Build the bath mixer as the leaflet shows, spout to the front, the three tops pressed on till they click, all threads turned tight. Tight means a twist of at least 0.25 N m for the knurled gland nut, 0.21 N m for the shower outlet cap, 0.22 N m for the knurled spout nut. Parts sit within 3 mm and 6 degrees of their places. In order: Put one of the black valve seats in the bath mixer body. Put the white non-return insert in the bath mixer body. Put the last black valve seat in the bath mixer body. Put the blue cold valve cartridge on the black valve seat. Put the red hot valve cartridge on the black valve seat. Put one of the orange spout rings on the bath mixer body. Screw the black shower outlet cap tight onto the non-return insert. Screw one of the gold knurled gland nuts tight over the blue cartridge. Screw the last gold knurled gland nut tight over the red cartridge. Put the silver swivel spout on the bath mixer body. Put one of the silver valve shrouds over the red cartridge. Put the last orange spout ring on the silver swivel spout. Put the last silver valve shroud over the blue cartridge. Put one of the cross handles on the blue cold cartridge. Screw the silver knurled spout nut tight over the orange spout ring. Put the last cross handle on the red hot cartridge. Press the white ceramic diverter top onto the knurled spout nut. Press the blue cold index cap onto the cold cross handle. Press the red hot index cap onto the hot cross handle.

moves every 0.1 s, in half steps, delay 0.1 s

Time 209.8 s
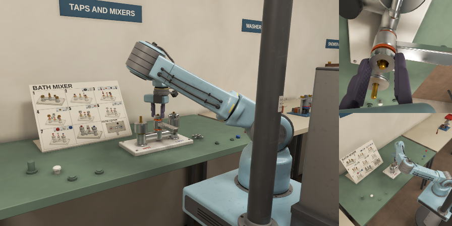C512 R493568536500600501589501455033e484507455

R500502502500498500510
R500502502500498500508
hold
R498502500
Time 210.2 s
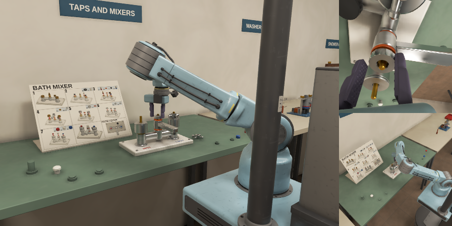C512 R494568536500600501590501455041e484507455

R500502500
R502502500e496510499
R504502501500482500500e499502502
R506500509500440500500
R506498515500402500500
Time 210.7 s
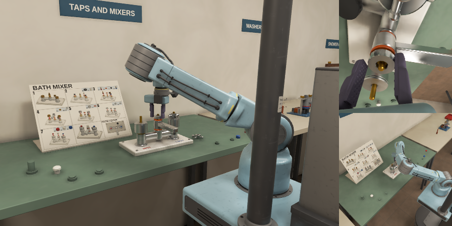C512 R494568536500600501594500466041e485505456

R502500518500390500500
R495500520500388500500
R492500518500386500500
R490498517500386500500
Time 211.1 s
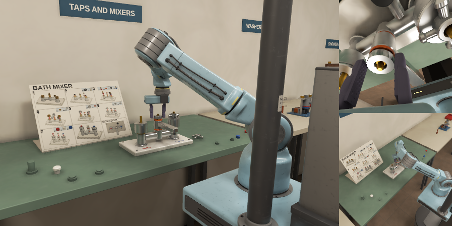C512 R494568540500600501589500546041e494493462

R487498514500388500500
R484500510500388500500
R481500505500388500500
R480500501500388500500
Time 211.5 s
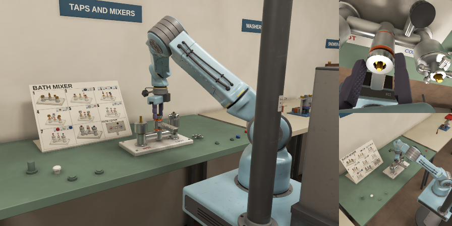C512 R491568543500600501523499597041e503485468

R481500499500388500500e532480519
R482500494500388500500e529480517
R483500490500388500500e531478517
R486500487500388500500e533478514
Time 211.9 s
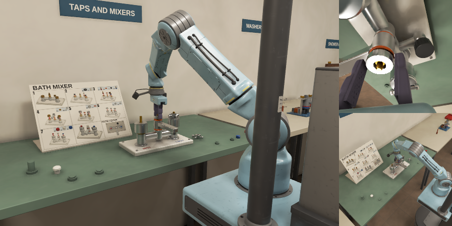C512 R487568542500600501443499582041e510481472

R490500484500388500500e533480514
R493498481500388500500e532480512
R497500480500388500500
R499500482500388500500
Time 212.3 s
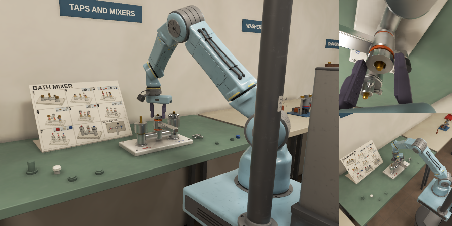C512 R485568539499600501401499510041e518476475

R504500483500390500500
R508500483500388500500
R513500484500388500500
R515500488500388500500
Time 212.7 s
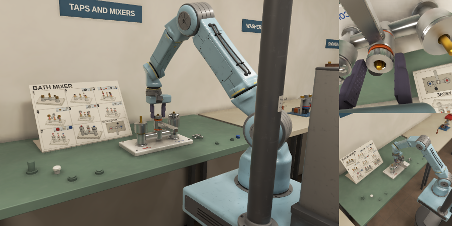C512 R486568535499600501426500433041e526472478

R518500491500386500500
R519500495500388500500
R518500498500388500500
R517498502500388500500
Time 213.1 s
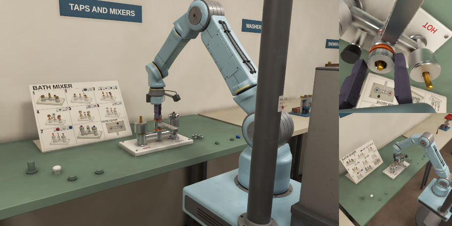C512 R490568533500600501502501400041e534470483

R518498506500390502500e529496517
R517500510500392502500
R514502513500394500500
R510502516500392500500
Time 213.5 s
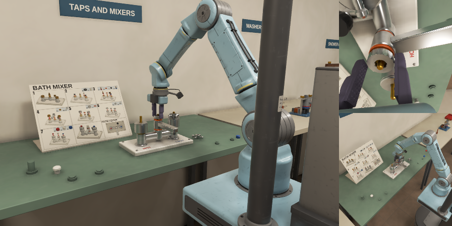C512 R493568535499600501575501434041e540470487

R506500517500394500500
R502498516500402500500
R499500511500438500500
R499502504500478500500
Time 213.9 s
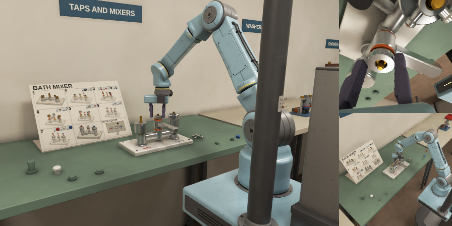C512 R495568538500600501600500502041e545472493

hold
hold
R500500500500500500460
R500500498500500500460
R500500500500500500460
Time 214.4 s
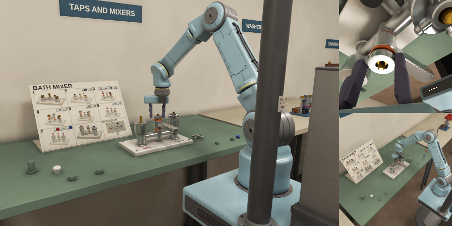C512 R494568538500600501600500506039e545472493

R500500500500500500465
hold
hold
R501500496500526500500
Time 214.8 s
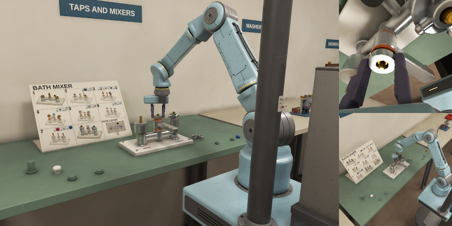C512 R494568538500600501600500506034e545472493

R498500490500568500500
R495500487500596500500
R492500485500608500500
R488500486500610500500
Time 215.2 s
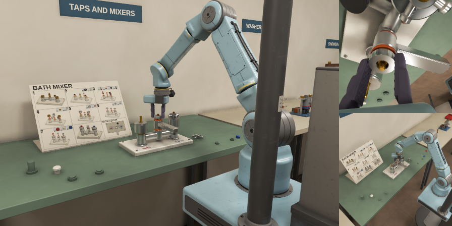C512 R494568536500600501589501454034e541470488

R487500489500610500500
R483500492500612500500
R483500496500612500500e464502472
R481500499500614500500e462506472
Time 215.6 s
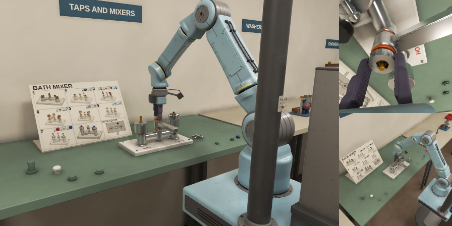C512 R491568534500600501525501403034e534470482

R482500502500612500500e464508478
R483500506500612500500e464508480
R484500510500616500500e463512483
R487500514500620500500e463514483
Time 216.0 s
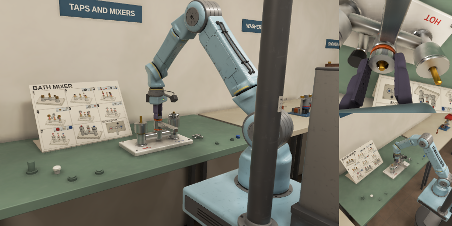C512 R487568535500600501444501417034e526472478

R489500515500618500500e463516483
R494500518500618500500
R499500519500620500500
R502500518500618500500
